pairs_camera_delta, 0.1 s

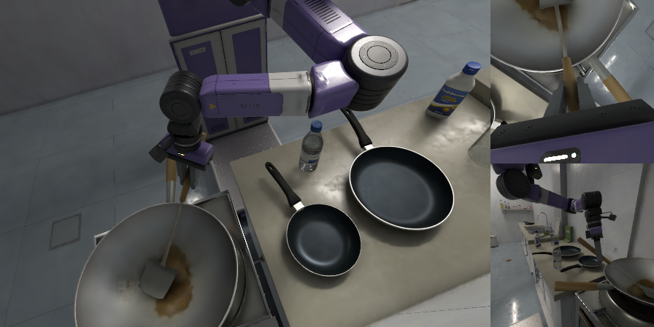R -149 48 641, -13 66 74, -93 -33 13, 19. Camera 1525, -9 -56 -83

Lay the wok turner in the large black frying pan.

position x=+2 y=-10 z=-12 rotation rx=-0.1 ry=-0.1 rz=+0.1 grip=-19
